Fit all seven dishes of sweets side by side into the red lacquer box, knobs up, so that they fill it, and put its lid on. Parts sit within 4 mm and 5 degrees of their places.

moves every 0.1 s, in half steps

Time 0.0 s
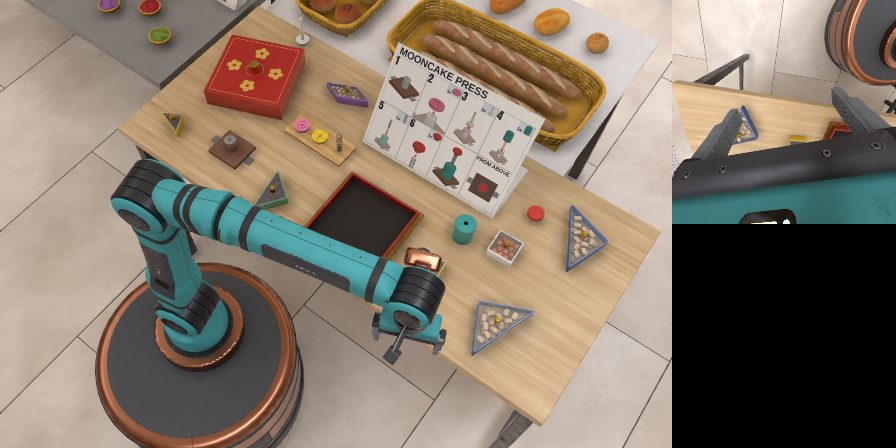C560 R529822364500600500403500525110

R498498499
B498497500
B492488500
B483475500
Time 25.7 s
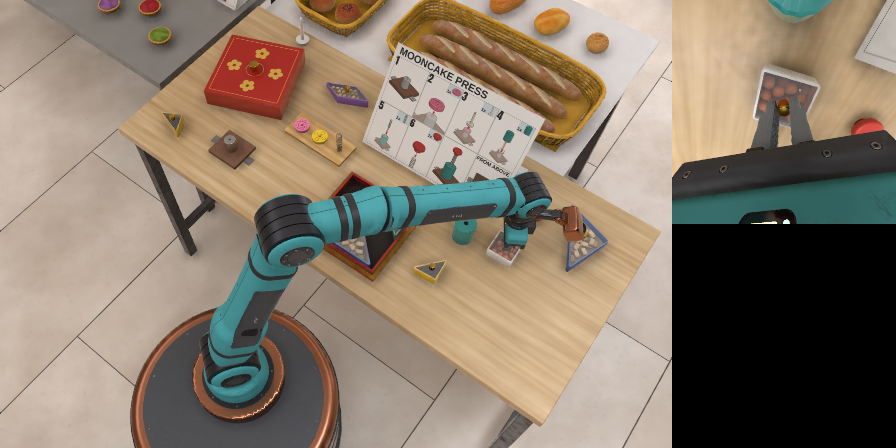C560 R598871446500600500510500600014

hold
R498494500
R498484500
R498470500
R496444498
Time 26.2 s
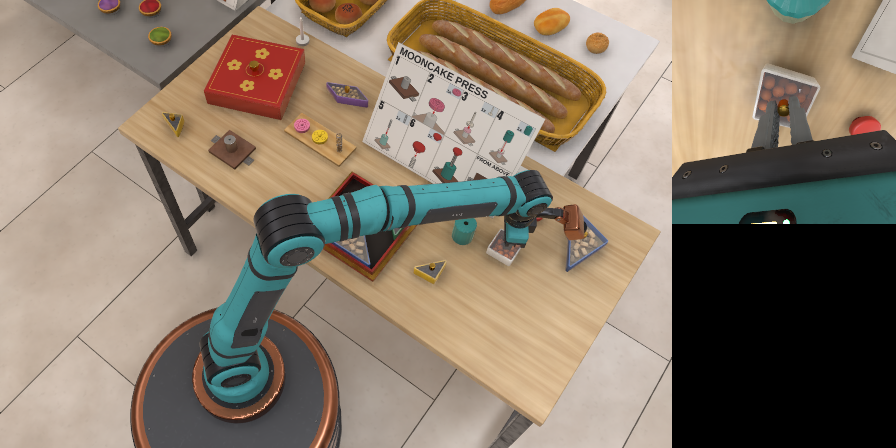C560 R598869446500600500510500600014

R494418499
R482398500500496500500
R464392504500490500500
R432404508500482500500
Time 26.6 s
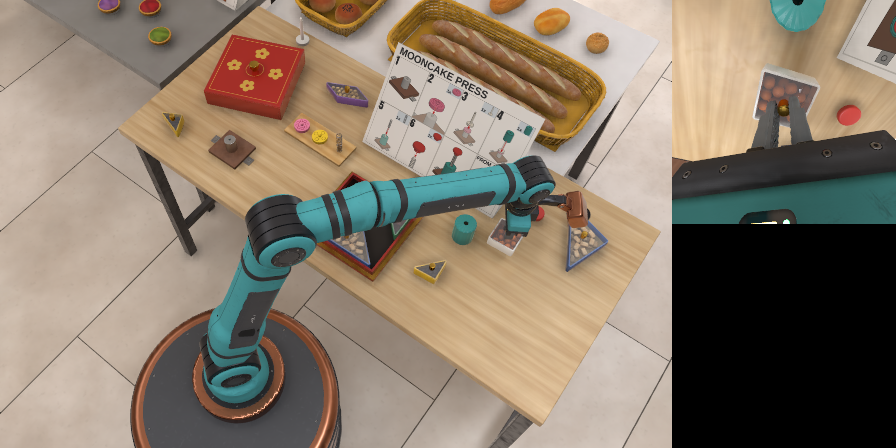C560 R595854447500600500507500600014

R403424512500474500500
R377454517500468500500
R362478516500462500500
R353494518502460500500
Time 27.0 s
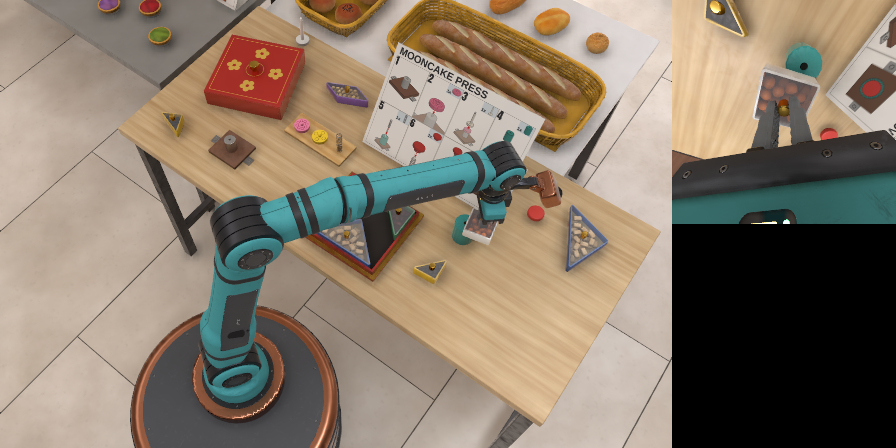C560 R577847449501600499489501599014

R350502518502460500500
R348504519502460500500
R347504521500460502500
R346504521500458502500
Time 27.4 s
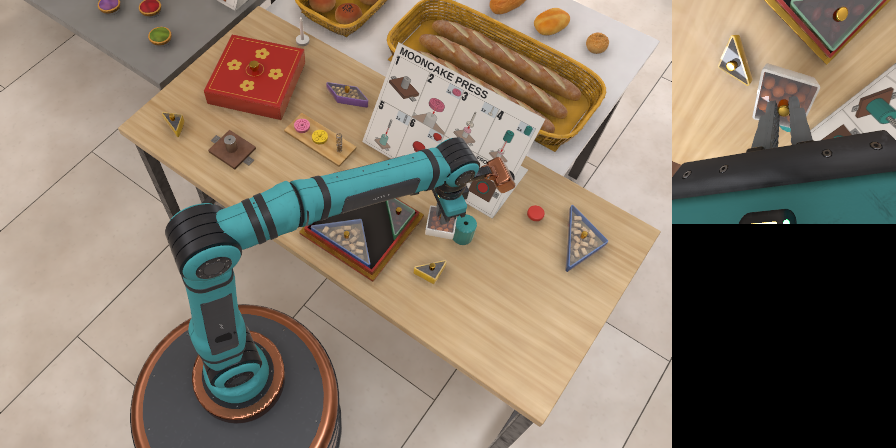C560 R556848452501600500470500595014

R347504519499458502500
R348506517502458501500
R352512517502460501500
R370528516502466501500
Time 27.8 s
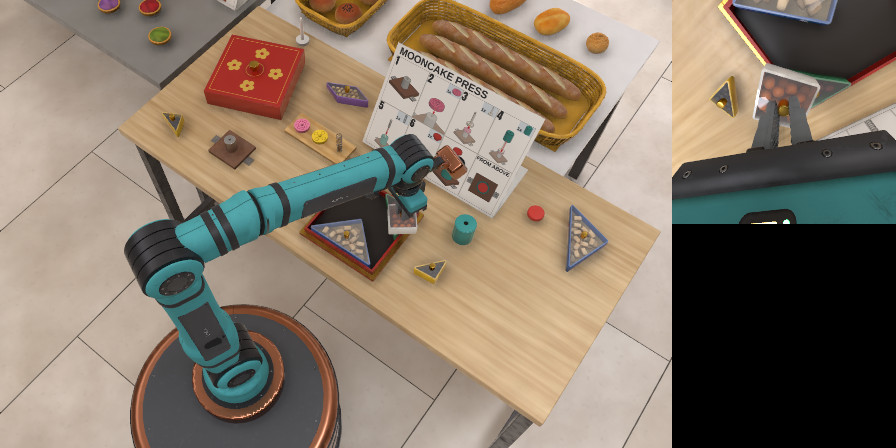C560 R530850456501600500447501585014

R394546514502472501500
R428550510502482501500
R459546505
R480528503
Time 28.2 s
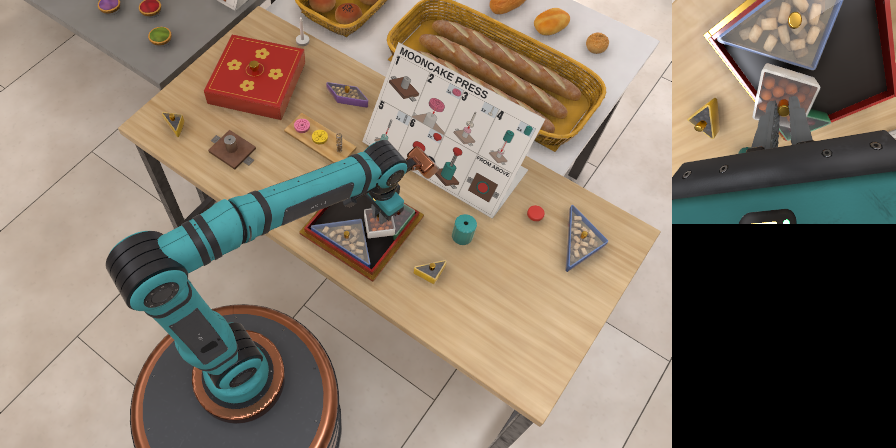C560 R519858457500600500438500579014

R493514499500498500500
hold
hold
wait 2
R498500499
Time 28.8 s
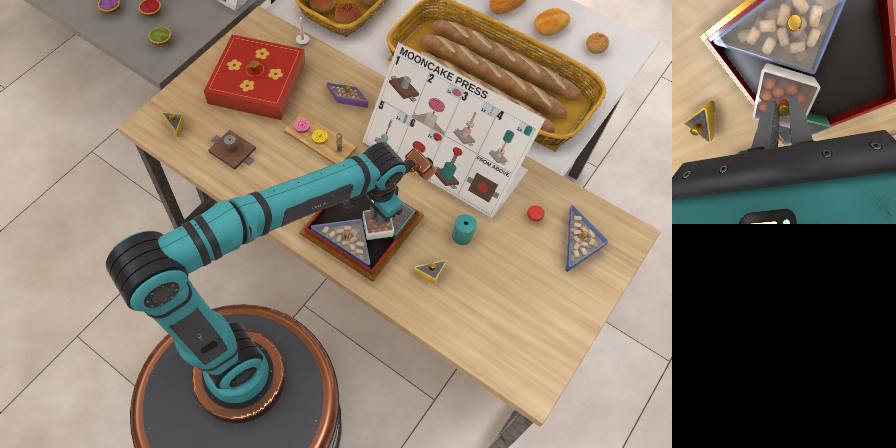C560 R518859457500600500438500578014

R500502497
R500506497
R500508497
R498510499
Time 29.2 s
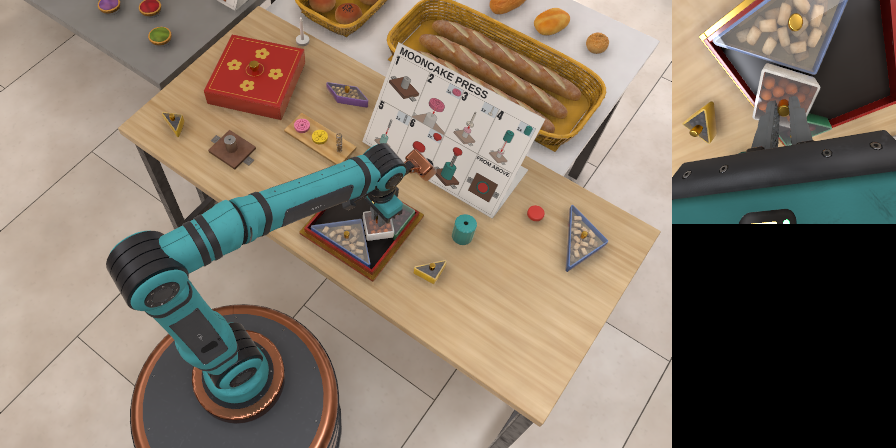C560 R518860457500600500438500578014

R498512499
R498512499
R498512499
R498512499
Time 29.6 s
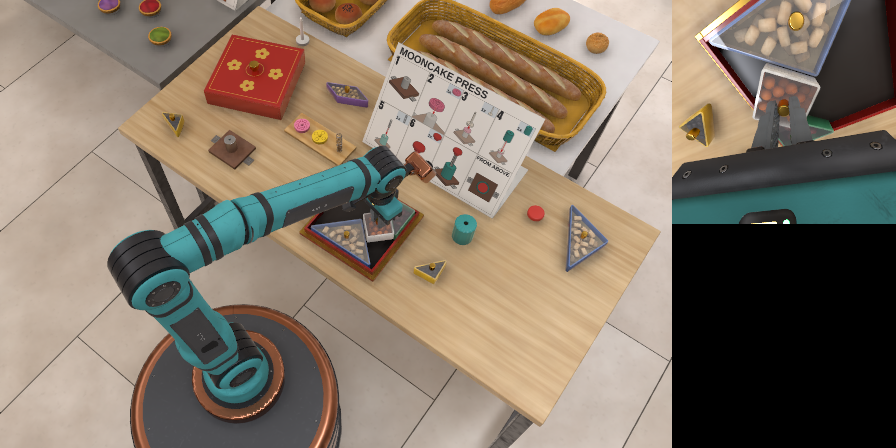C560 R518863457500600500438500578014

R498512499
R498512499
R498512499
R498512499
